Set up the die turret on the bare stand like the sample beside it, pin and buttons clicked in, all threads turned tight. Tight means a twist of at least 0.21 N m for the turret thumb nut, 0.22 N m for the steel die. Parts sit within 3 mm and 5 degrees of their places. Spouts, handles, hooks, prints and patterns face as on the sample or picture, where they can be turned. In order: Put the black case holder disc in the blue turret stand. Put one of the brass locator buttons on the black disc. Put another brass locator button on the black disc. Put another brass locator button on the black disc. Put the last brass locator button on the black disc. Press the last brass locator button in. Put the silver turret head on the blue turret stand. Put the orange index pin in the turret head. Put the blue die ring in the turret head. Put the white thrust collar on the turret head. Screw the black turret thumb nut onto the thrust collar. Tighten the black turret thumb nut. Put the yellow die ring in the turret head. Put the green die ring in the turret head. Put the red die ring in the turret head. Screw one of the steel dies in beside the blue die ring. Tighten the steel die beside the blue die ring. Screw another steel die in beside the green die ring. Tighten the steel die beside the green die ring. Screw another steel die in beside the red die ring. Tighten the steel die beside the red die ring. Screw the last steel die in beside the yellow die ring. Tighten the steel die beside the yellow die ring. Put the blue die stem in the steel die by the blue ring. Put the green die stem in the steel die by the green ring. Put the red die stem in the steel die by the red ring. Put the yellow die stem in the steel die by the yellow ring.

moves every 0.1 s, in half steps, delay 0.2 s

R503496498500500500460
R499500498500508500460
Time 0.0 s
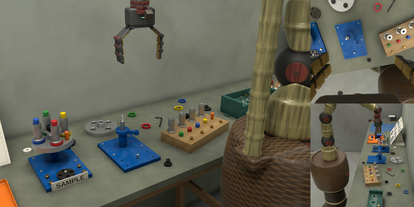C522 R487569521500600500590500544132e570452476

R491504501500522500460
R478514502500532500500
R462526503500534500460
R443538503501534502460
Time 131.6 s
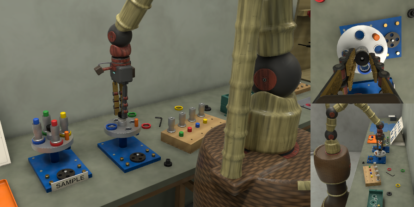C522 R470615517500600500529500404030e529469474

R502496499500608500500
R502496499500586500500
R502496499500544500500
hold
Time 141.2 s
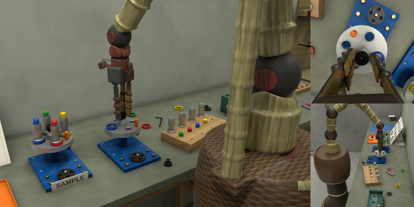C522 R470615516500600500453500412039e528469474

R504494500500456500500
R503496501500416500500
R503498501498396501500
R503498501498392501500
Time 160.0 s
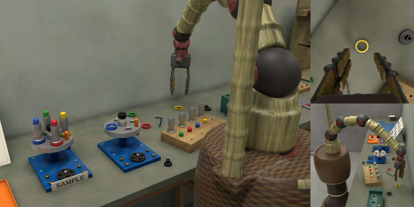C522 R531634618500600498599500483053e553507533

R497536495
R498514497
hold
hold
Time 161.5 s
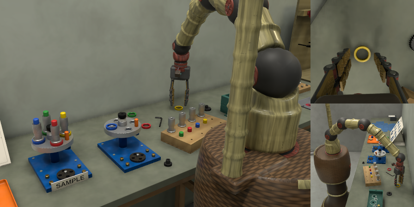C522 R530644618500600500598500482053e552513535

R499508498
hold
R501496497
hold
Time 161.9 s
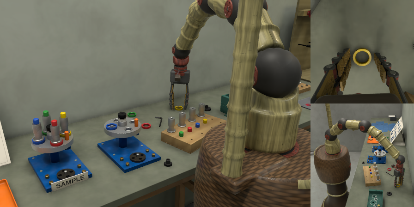C522 R530649618500600499598500482053e552516536

hold
hold
R498496497500500500460
R498496497500500500460
R501496497502500499460
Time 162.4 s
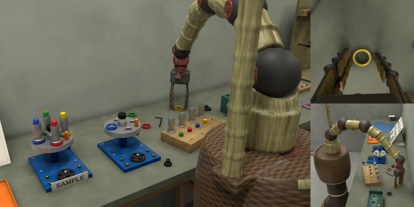C522 R530649618500600499598500482053e551516536

hold
R501494497500500500460
R498494497500500500460
R499496498500500500490
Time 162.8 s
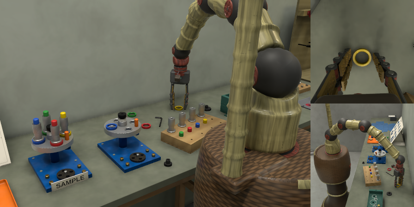C522 R530649618500600500598500482045e551516536

R501496497500500500490
R501496497500500500490
hold
R500490496
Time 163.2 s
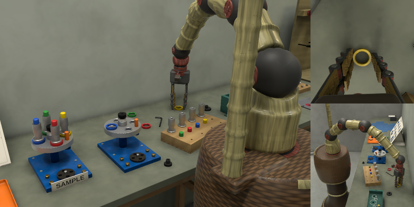C522 R530649618500600500598500482040e551516536

R501478497
R499454498
R499428498
R498406494500508500500
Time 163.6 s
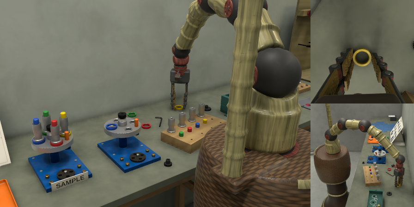C522 R530648618500600500598500482040e552515536

R497396488500520500500
R489398479499532498500
R479410463497536499500
R471428447497538499500
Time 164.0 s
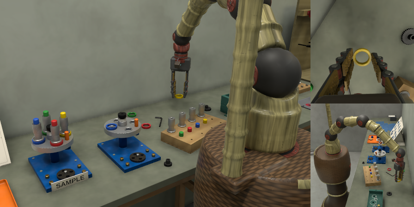C522 R530628617500600501596500473040e552500529

R465444432500538500500
R458460418500538500500
R451472408498538501500
R447480401498536501500
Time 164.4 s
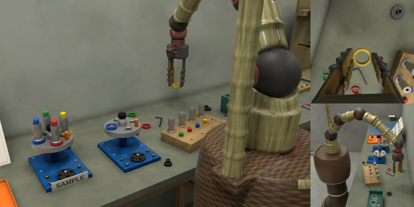C522 R524615607500600500587500450040e551490521

R446482399498534501500
R446482399497532499500
R448480398497532499500
R448482398498532501500
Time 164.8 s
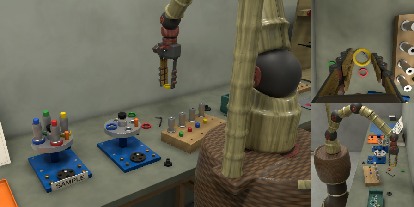C522 R512610585500600500568500427040e546477505

R449482400498530501500
R447482401498530501500
R447482401498532501500
R447484401498534501500
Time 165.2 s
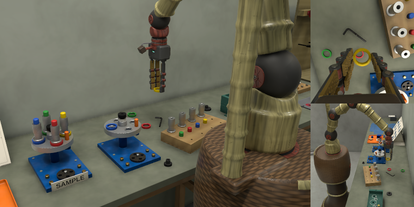C522 R502607566500600500552500415040e543472495

R449488400498534501500
R451498403498536501500
R454506411498538501500
R460518421498538501500
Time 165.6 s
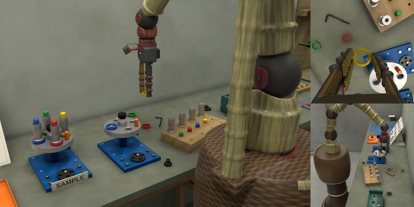C522 R490605542501600500527500404040e540466480

R466528434498538501500
R475542449498538501500
R483552466499538503500
R492552479499530503500
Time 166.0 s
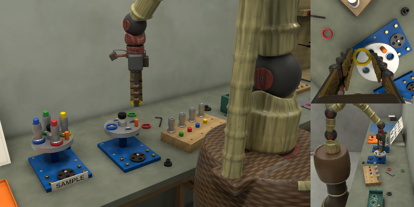C522 R482608528501600500502500400040e536466476

R498540489501518502500
R502522496500510500500
R503506498
hold
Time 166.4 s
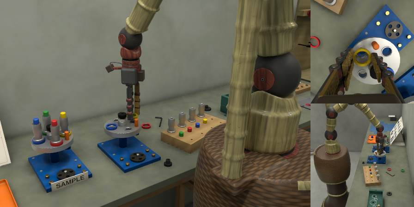C522 R479619523501600500481500402040e531470478

hold
hold
hold
hold
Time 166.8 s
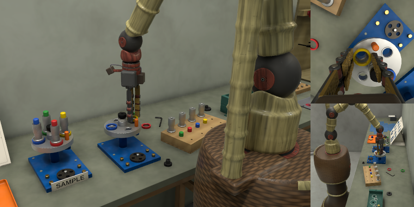C522 R479621522501600500479500402040e530471478

R505496504
R507496503
hold
hold
hold
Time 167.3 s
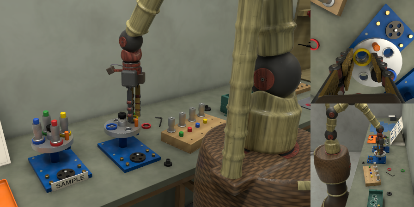C522 R479621523501600500479500402040e531471479

R503502501
R503508501
R503510501
R502510499
R503506498
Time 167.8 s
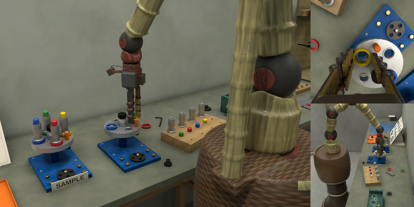C522 R479622523501600500479500402040e530472479

R503502498
R503498501
hold
hold
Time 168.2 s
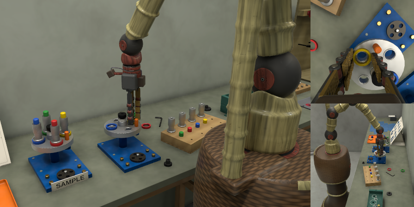C522 R479623523501600500479500402040e529473480

R503498501500500500510
R503498501500500500509
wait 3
R503498498
hold
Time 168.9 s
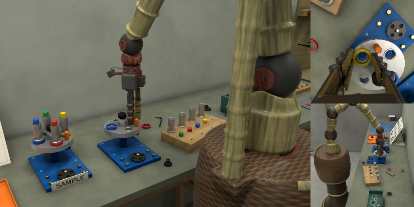C522 R479624523501600499479500402045e529473480

hold
R502490499
R503480501501498502500
R502466506501490502500
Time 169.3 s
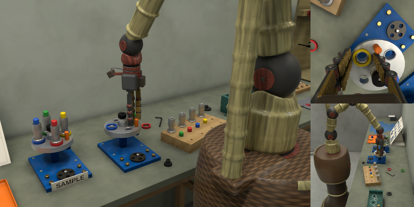C522 R480624523501600499479500402049e529473480

R502454518500478500500
R500452538500468500500
R496460561500464500500
R495476579499464498500
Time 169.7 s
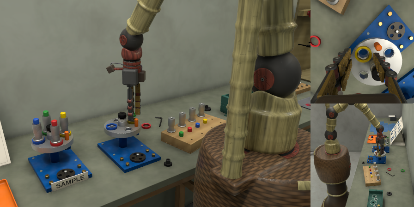C522 R479616526500600500490500401049e532469479

R494486596500466500500
R494496603500468500500
R493498606500470500500
R493504606500472500500
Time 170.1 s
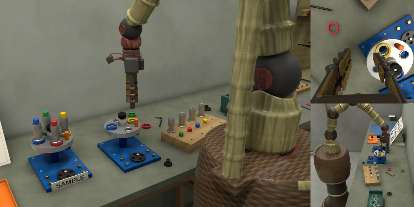C522 R478612543500600499516499401049e531474488

R493508606503472501500
R494510603503472501500
R494510603503470501500
R494510603501468502500
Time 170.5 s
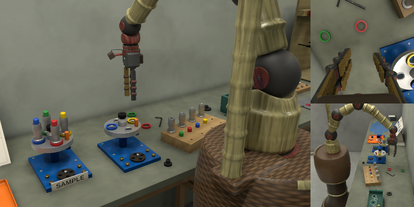C522 R475614566501600499537499407049e527484502

R493512599501466502500
R495522586503466501500
R497538563503464501500
R499556540503468501500
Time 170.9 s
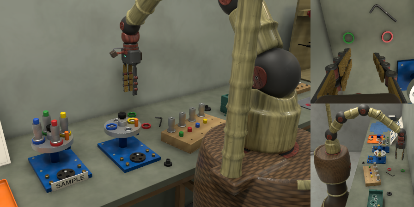C522 R473617588500600498558498418049e525496515

R500572519503476501500
R500580504503486501500
R501580497
R501564497
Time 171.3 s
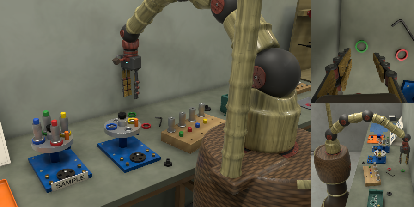C522 R473631596501600499573499432049e522508521

R503542498501500502500
R503520498
hold
hold
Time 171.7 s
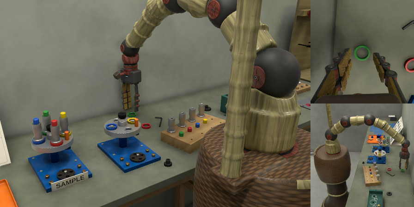C522 R473643596501600499574499433049e521514523

R502496499
hold
R502502499
R503512501
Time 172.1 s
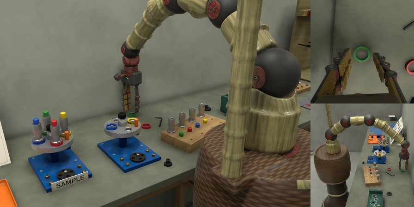C522 R473644596500600500574500433049e521515523

R503520501
R503522501
R502516499
hold
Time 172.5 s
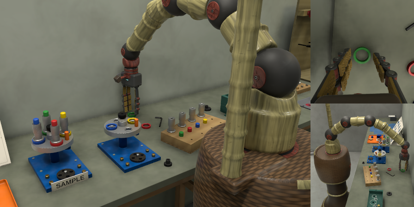C522 R473647596500600499574499433049e520518524

hold
hold
hold
R503496501500500500460
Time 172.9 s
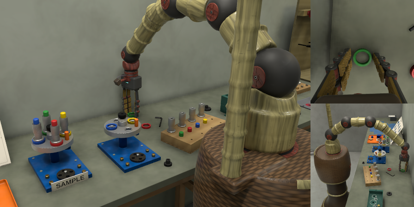C522 R473649596500600500574500433049e520518524

R503496501500500500460
R503496498500500500460
hold
hold
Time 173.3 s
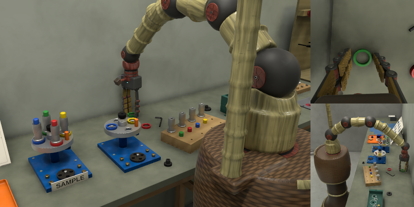C522 R473649596500600500574499433049e520518524

R502496499500500500460
R502496499500500500490
R502496499500500500490
R502496499500500500490
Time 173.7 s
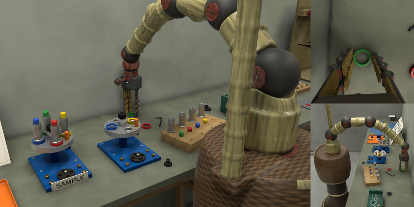C522 R473649596500600500574499433040e520518524

hold
hold
R502484499
R503468498
R503440501
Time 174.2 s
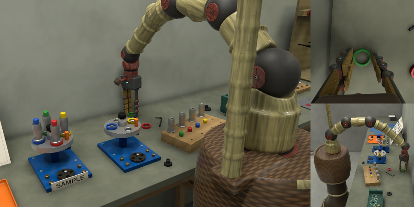C522 R473649596501600500574499433040e520518524

R503418501
R502396499
R502388496
R501382497498494501500
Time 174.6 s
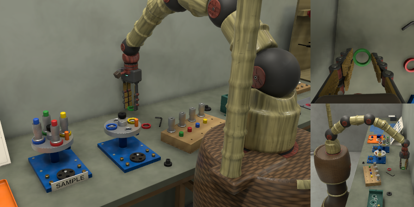C522 R473636596500600500574500433040e523508521

R501384494498486501500
R500384486500478500500
R498388471499472498500
R496406448499466498500
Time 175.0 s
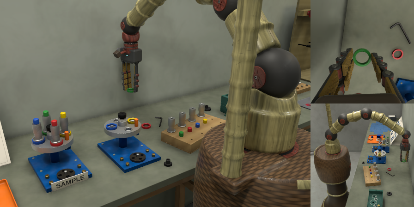C522 R473615595500600500577500436040e525498517

R493428429499464498500
R491458411499462498500
R488482399497462499500
R488510391497464499500
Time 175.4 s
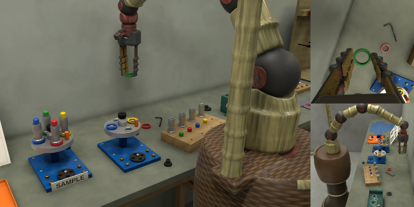C522 R471594583500600500591500459040e529481503

R488524391498466501500
R490536393498466501500
R489540396498468501500
R490544398498468501500
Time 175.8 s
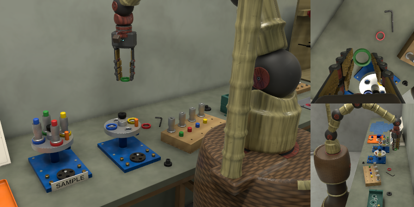C522 R468597561500600500599500485040e529474491

R489544400498466501500
R491546407500464500500
R492548415500462500500
R495548432498462501500
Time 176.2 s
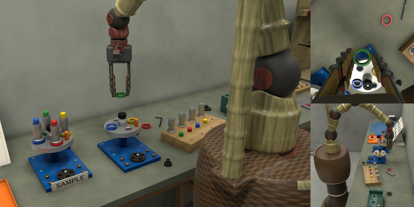C522 R466606542500600500600500506040e527473485

R498544452498464501500
R501534476498472501500
R501524490498480501500
R503512498
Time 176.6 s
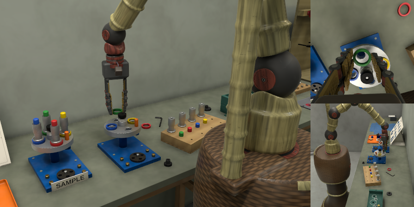C522 R464618526500600500593500536040e523475480

R504502500500498500500
hold
hold
R502500499
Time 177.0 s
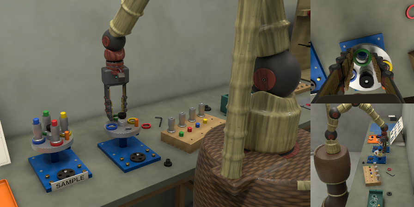C522 R464621526500600499591500541040e522476481

R500504500
R501508502
R503508501
R504506500
